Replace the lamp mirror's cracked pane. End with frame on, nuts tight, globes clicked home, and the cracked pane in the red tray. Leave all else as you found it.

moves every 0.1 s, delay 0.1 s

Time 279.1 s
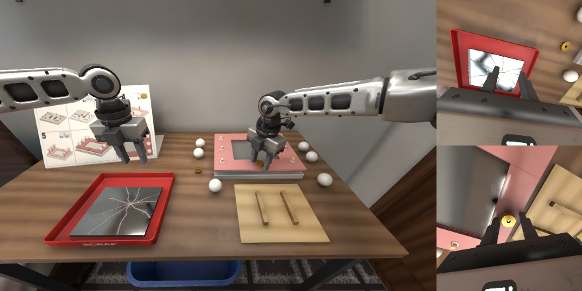C536 R542587347500600500560500420042e587511294 L445570331500600500600500501042e393514282 E506536

R501478500500497500500 L507500503500502500500
R503479500500486500500 L511500504500503500500
R505487498500474500500 L514500506500504500500
R506495497500464500500 L518500508500506500500
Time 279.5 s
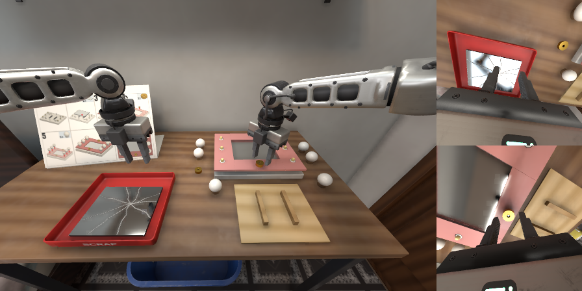C536 R542580347500600501567500426042e588508293 L448570332500600500600500499042e395514284 E506536

R507499497500457500500 L520500509500507500500
R508501497499454500500 L520500509500506500500
R509500497500453499500 L521500509500506500500
R508500497500454500500e508503497 L521500509500507500500
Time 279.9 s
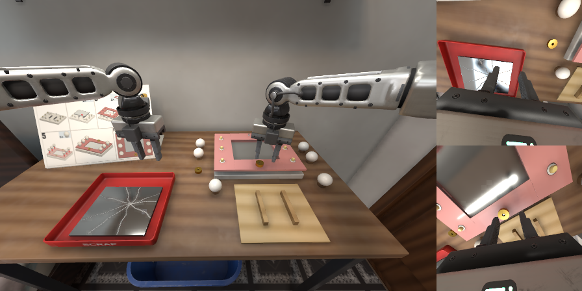C536 R545578345500600500597500477042e592510292 L456570336500600499599500490042e401513290 E506536

R508500497500454500500e508502497 L521500508500507500500e517495512
R508500497500454500500 L520500509500506500500e518495512
R509500497500453500500 L521500509501506500500e518497512
R509500497500453500500 L521501509500507500500e518498511
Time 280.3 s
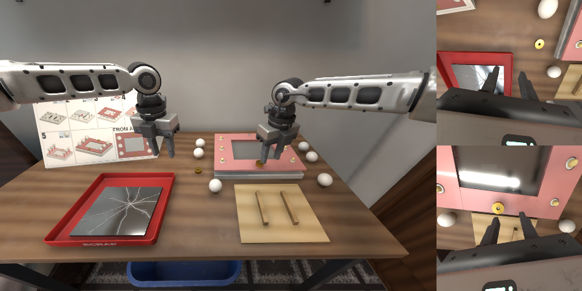C536 R549578344500600500590500543042e596512290 L465570340500600499598500480042e409511296 E506536

R508500497500454500500 L521500509500507500500
R508500497500454499500 L521500509500507500500
R508500497500454499500 L521500509500506499500
R508500497499454500500 L520500509500506499500
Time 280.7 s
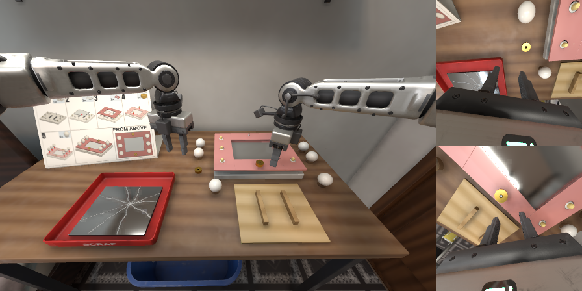C536 R552578343500600501542499591042e600514289 L474569344500600499595500470042e417510301 E506536

R509501497499454500500 L520500509501507500500
R508500497500453500500e507502496 L521500509501507500500
R508500497500453500500e507500495 L521500509500506500500
R508500497500454500500 L521500509500506500500
